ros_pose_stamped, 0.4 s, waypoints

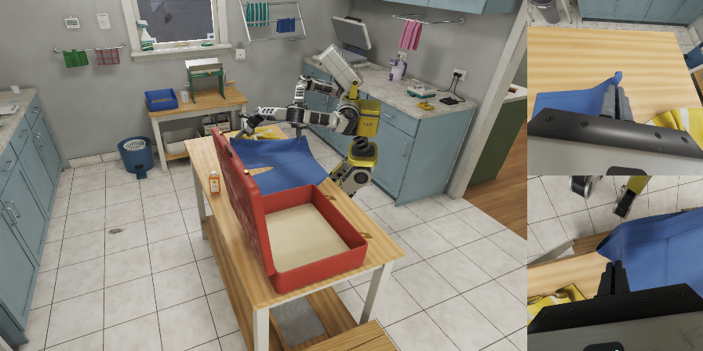R 312 95 925, -7 8 -99, -61 79 11, 4. L 653 257 959, 66 24 -71, 34 -94 0, 4. Base. Camera 47 1817 1818, 23 -80 -56, -96 -27 -1
right_pose: {position: {x: 0.3125, y: 0.0952, z: 0.9248}, orientation: {x: 0.323, y: -0.945, z: -0.050, w: 0.019}}
right_gripper: {position: 0.0036}
left_pose: {position: {x: 0.6532, y: 0.2573, z: 0.9594}, orientation: {x: -0.911, y: -0.162, z: -0.373, w: 0.066}}
left_gripper: {position: 0.0039}
base: {forward: 0.0000, left: 0.0000, turn_left: 0.000}

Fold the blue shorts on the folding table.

right_pose: {position: {x: 0.2995, y: 0.1118, z: 0.9533}, orientation: {x: 0.322, y: -0.943, z: -0.078, w: 0.028}}
right_gripper: {position: 0.0000}
left_pose: {position: {x: 0.6294, y: 0.2879, z: 1.0085}, orientation: {x: -0.901, y: -0.148, z: -0.401, w: 0.067}}
left_gripper: {position: 0.0060}
